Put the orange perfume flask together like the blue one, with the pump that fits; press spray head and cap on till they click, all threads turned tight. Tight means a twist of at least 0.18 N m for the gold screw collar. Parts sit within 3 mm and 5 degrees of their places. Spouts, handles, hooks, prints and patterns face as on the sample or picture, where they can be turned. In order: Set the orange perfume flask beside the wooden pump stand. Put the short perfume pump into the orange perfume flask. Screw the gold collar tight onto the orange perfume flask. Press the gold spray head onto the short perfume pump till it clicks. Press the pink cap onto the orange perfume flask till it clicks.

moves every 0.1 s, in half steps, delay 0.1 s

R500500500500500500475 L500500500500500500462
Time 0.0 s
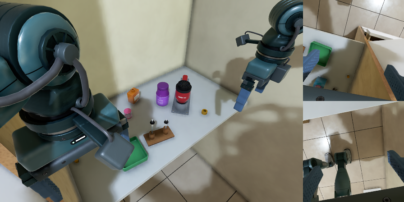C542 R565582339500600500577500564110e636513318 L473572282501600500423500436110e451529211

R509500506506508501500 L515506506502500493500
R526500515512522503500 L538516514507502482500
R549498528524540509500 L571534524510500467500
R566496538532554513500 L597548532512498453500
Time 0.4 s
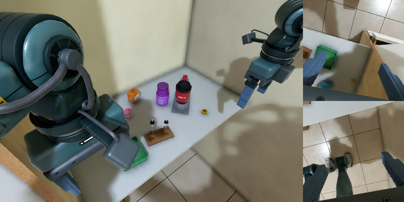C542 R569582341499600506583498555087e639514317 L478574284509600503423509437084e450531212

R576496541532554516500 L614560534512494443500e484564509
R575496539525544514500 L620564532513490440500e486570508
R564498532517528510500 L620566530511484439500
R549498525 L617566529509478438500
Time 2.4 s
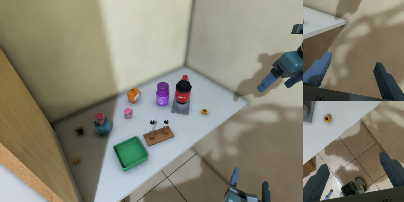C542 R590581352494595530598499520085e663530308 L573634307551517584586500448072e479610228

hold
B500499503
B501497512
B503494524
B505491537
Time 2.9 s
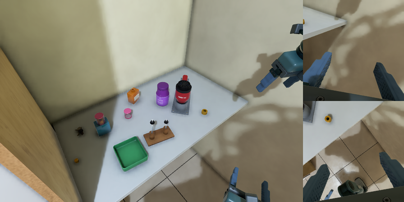C542 R588581352494595530598500522085e662530309 L572634307550517585586501449072e479610228

B507489548
B508487558
B509485566
B509483572
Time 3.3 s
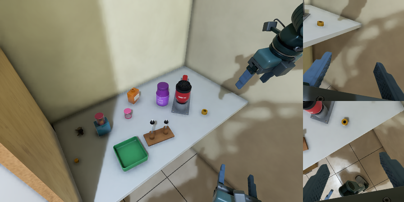C542 R572581358490595529594500534085e650530325 L561634311538517591592501461072e480610220

B510482577
B511482579
B511482580
B511482578
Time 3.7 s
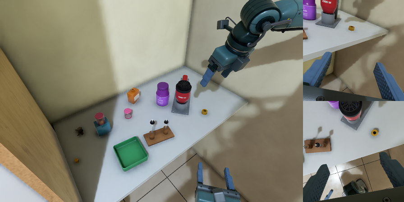C542 R543581363484595526584499554085e627530348 L543634315518517597598501482072e483610208

B510483575
B509484570
B508486562
B507488552
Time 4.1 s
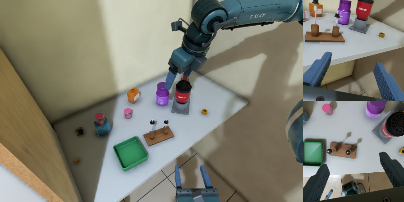C542 R514581361479595522570499571085e599529365 L524634314496517598600500504072e489610197

B506490542
B504492531
B502496519
hold
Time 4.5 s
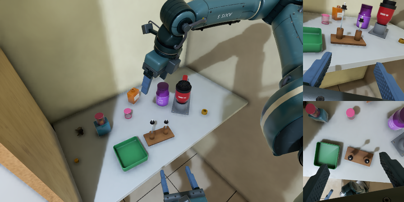C542 R497581357476595519560499580085e581529372 L513634312483517597599500517072e494610191

hold
hold
hold
hold
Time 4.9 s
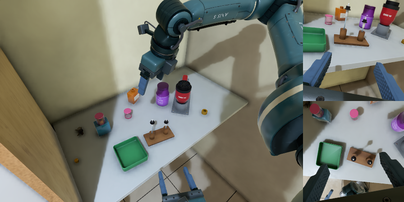C542 R495581356476595518559499580085e579530372 L513634312482517597598501518072e495610190

R490508520497504510497
R479518541494508522500
R467524550490508530500
R463522551487508532500
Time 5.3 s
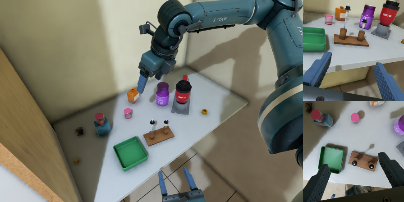C542 R493583361469594517561506579082e581536374 L513634312482517597598500518072e495610191

R461520552485508539500
R462520556484508545500
R464518555480506553500
R465518554477506560500
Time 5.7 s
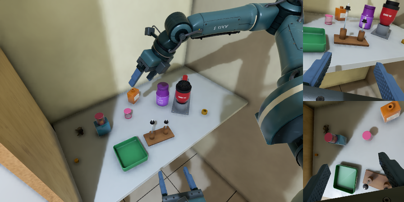C542 R485587371445583510560531573082e590537372 L513634312482517597598501518072e495610191

R468518557481508564500
R470518560486510561500
R470522560495512549500
R471526557502512536500
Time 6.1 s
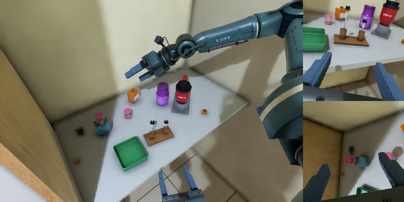C542 R478591383415553504543564564082e595540371 L513634312482517597598501518072e495610191

R471538557506508518500e478564517 Le501500502
R469554566510504500500e466566518
R474572572514496475500e449550519
R487588572518484441500
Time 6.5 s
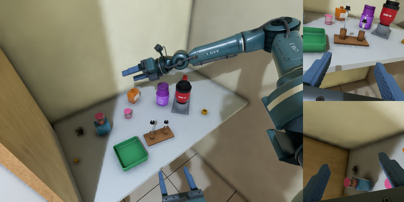C542 R471599396409539511536567564082e591552375 L513634312482517597598501518072e495610191

R504594562522476416500
R521590547526476405500
R528574534528480411500
R528554524527484427500
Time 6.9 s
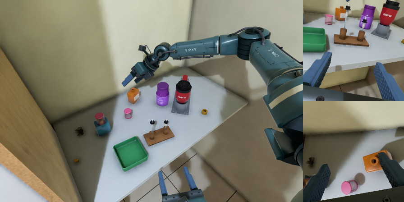C542 R470615407432573507550539577082e574559378 L513634312482517597598501518072e494610191

R521534514521490449500
R512516506512496473500
hold
hold
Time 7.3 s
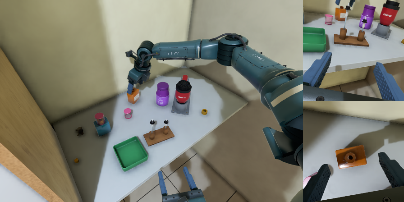C542 R475626411472595516551500586082e561564378 L513634312482517597598501518072e494610191

hold
R493514500e490496500
R487528500
R484536499
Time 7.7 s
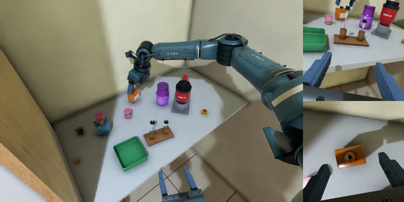C542 R475626411472595517551500586082e560563377 L513634312482517597598501518072e494610191

R488538501
R490534503501500502500
R493526500
R497514500
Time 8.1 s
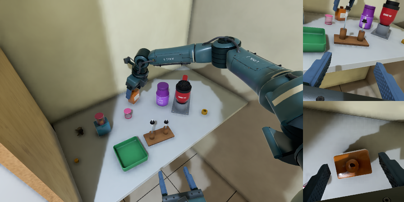C542 R472633411472595517552500586082e556565377 L513634312482517597598501518072e494610191

hold
hold
R500500500500500500460
R500500500500500500460
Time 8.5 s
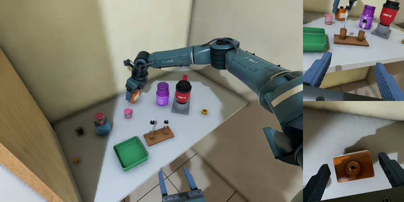C542 R471636411472594517551500586082e556566377 L513634312482517597598501518072e494610191

R498500501500500500460
R500500500500500500460
R500500500500500500460
R500500500500500500460
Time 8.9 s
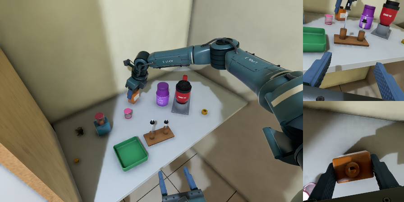C542 R471636411472594517551500586055e556566377 L513634312482517597598501518072e494610191

R500500500500500500490
R500500500500500500490
R500500500500500500490
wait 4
R500478500
R502452499
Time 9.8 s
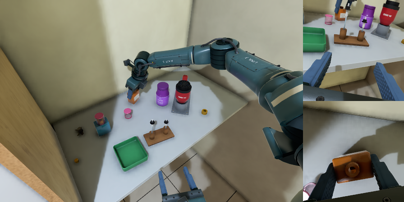C542 R471636411472594517551500586055e556566377 L513634312482517597598501518072e494610191

R504424499
R510410497
R515402494
R522402489
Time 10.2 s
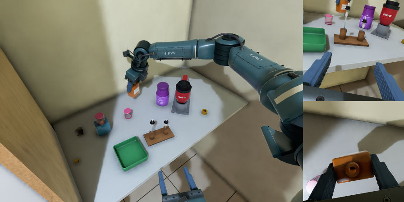C542 R473622411472594517551500586055e559562377 L513634312482517597598501518072e494610191

R526404485
R531406482
R536410475
R540414470499498498500
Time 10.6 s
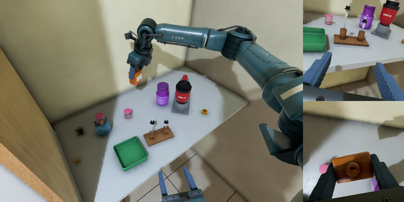C542 R478602408472594517551500586055e566558378 L513634312482517597598501518072e494610191

R545418463499490498500
R549424455499484498500
R555436446499480498500
R556450438499480498500
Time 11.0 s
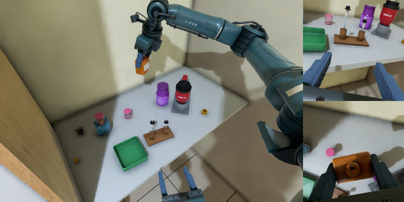C542 R488585401471595515546500589055e574556378 L513634312482517597598500518072e494610191

R559470428499478498500
R557492419499478498500
R550516417497478500500
R542536416497480500500
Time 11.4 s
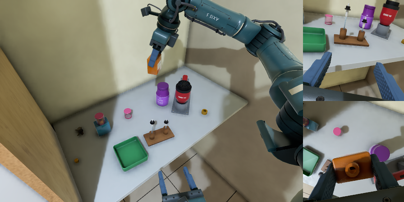C542 R498578388470595512534499594055e585556376 L513634312482517597598500518072e494610191

R534554419497478500500e549504485
R528566421499478498500e542506486
R520570427497478500500e533502487
R515574431497480500500e527498490
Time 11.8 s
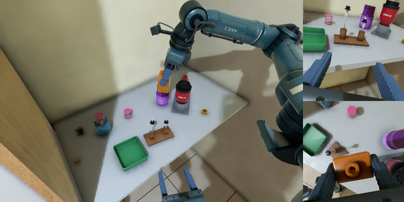C542 R507588370469595506518499598055e596556373 L513634312482517597598501518072e494610191

R512576436498480501500e517500492
R509578436500480500500
R506578438500478500500
R504582439498478501500
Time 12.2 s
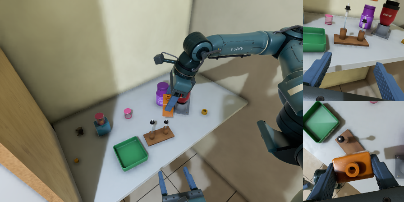C542 R510604356468595501503500600055e600556371 L513634312482517597598501518072e495610191

R504582442498480501500
R502578443500480503500
R501566452500482503500
R499550463498488501500
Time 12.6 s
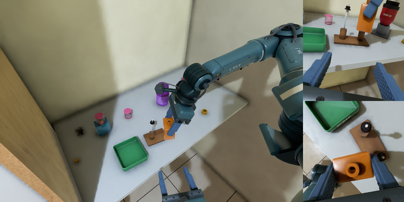C542 R510620345468595497490500599055e596555373 L513634312482517597598501518072e495610191

R500528480500494500500
hold
hold
hold
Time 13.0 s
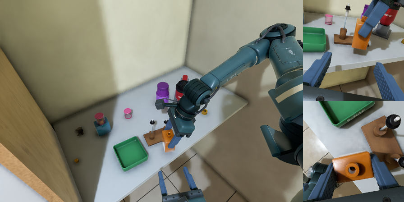C542 R510629339467594494482500598055e592555375 L513634312482517597598501518072e495610191

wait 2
R500512500
R500524500
R500528500
R501524502
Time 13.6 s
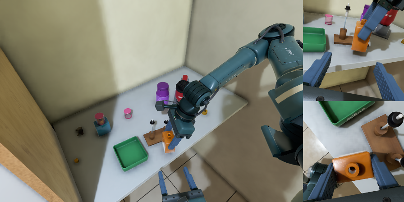C542 R510631339468594494482500598055e591555375 L513634312482517597598501518072e495610191

R501520502
R500516500
hold
hold
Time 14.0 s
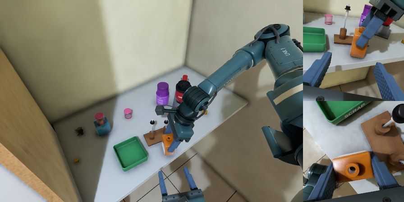C542 R510636339467594494482500598055e589556375 L513634312482517597598501518072e495610191

hold
R500500500500500500520 L500498513
R500496500500500500490 L500494530
R500478500500500500490 L499490548
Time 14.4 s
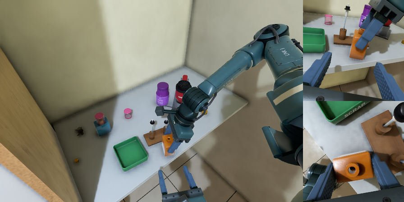C542 R510636339467594495482500598060e589556376 L513634313482517597598500518072e495610191

R500460500500500500482 L498488557
R500444500499500498500 L499490551
R500436507500504493500e518506497 L499494538
R500434533500514480500 L499496518
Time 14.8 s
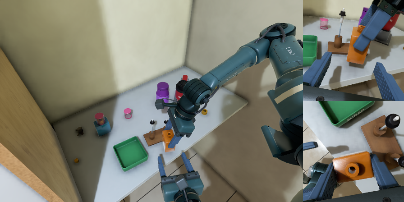C542 R510627339469595494483500598055e592555375 L512632324482517597598500518072e495609201

R500438560500524470500 L499498506
R501460584502528463500
R503488593502528463500
R502520566504522472500
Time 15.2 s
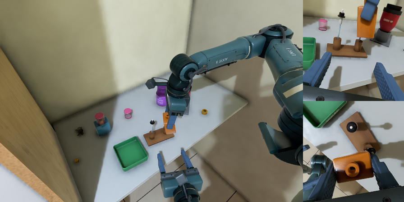C542 R510617350486599498497502600055e589556375 L512632326482517597598501518072e495608204

R503536530502514483500
R503528508502506493500
R501512502
hold
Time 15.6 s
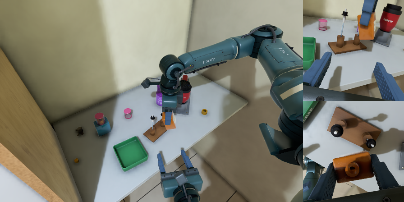C542 R511622359500600500508500600055e583557377 L512632326482517597598501518072e495608204

hold
R480492500
R459486499
R436480498502500499500
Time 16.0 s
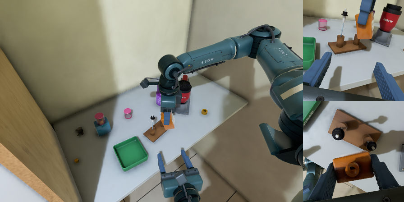C542 R508621359500600500508501600055e582557377 L512632326482517597598501518072e495608204

R429480499
R447500500
R473522500
R493522500
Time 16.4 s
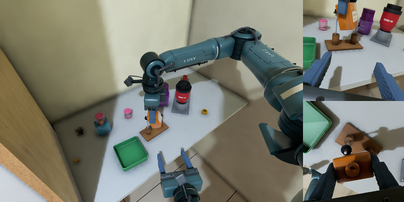C542 R496620358501600500508500600055e569559378 L512632326482517597598500518072e495608204

hold
R502500499
hold
R501498502
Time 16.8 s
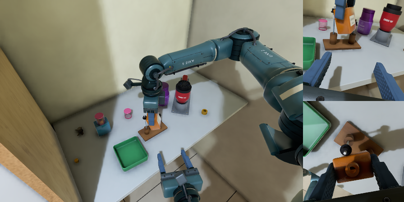C542 R496622358500600500508500600055e568559378 L512632326482517597598501518072e495608204

R504482505
R510462513
R522444526
R532442539
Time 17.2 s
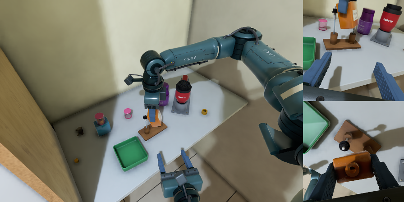C542 R497617360500600500508500600055e570559378 L512632326482517597598501518072e495608204

R531488537
R524540529
R515558516
R515558506
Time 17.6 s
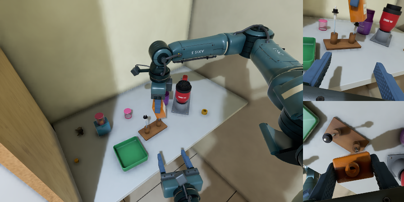C542 R502614366498600500508500600055e577557378 L512632326482517597598501518072e495608204

R515560504 L500504503499500498500
R518558501
R499504506500500500500
hold
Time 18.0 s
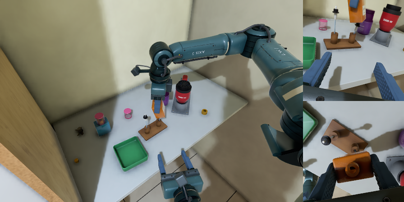C542 R501615367497600502508498600055e577557378 L512632325482517597598500518072e496608204

R498508504498500501500
R500502497 L500496500501500502500
hold
hold
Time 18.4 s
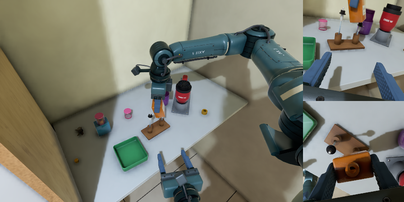C542 R501615368496600502508499600055e578557378 L512632326482517597598501518072e495608204

R500482500
R500458497
R504436485
R510438467
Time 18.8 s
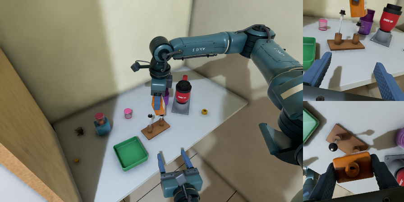C542 R501610368496600501508499600055e578557378 L512632326482517597598501518072e496608204

R518474444499496506500
R523520428497490512500
R525554426496484518500
R521570434496480521500
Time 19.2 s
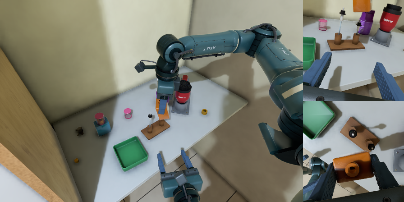C542 R505607356490600501503500600055e581556377 L512632326482517597598501518072e496608204

R515580441495478524500
R513580448496478525500
R512568456497480522500
R509552466499484518500
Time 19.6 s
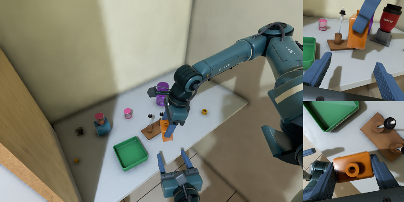C542 R508622345476597497490501599055e589554375 L512632326482517597598500518072e496608204

R504528482
hold
R500500500
hold
R500502500
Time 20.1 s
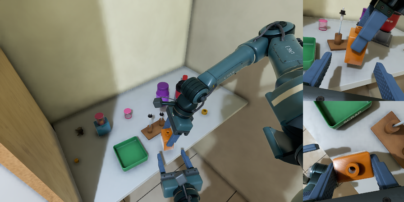C542 R509629341468595494483500598055e591554375 L512632326482517597598501518072e496608204

R503512500
R504522502
R504526502
R503524500
